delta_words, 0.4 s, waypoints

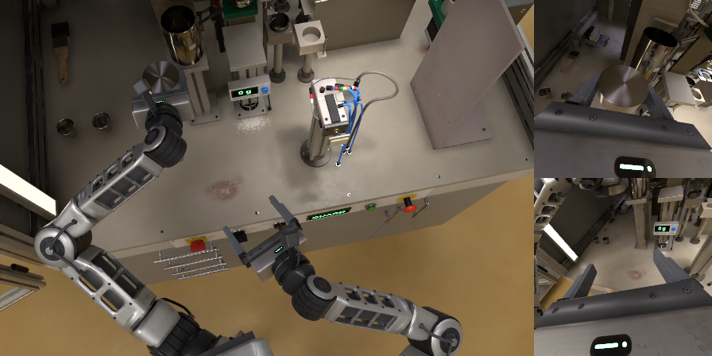R -32 894 231, -53 34 77, 82 -1 57, 100. L -224 849 517, -18 40 90, 98 -1 20, 76. Camera 2218, 0 94 33, 100 0 0

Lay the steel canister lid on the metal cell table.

R right 0 tipaway 0 L left 71 down 131 near 26 tipaway 0 close 10
